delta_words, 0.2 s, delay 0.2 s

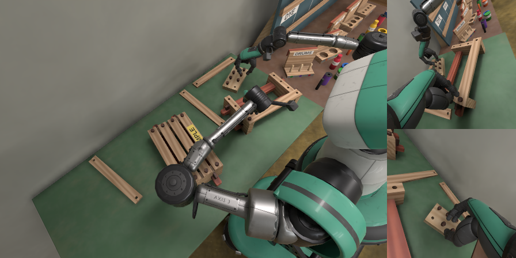R 200 727 756, -2 100 -4, -91 -1 41, 21, tips 15 30 124, 23 63 125, 6 68 125, -10 40 65, -21 39 59. L 197 674 482, -1 100 0, -26 0 -97, 0, tips 15 -54 119, 25 -47 124, 5 -40 120, -10 -43 56, -22 -42 51. Base. Camera 828, -5 85 52, 100 6 0

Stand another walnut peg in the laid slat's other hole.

R left 64 down 28 near 5 tipaway 2 ccw 9 tipright 2 close 10t501505499i500499499m500497500r500500501l500500500 L right 0 tipaway 0t499511503i500497501m500491504r500501503l501502503 B500500500
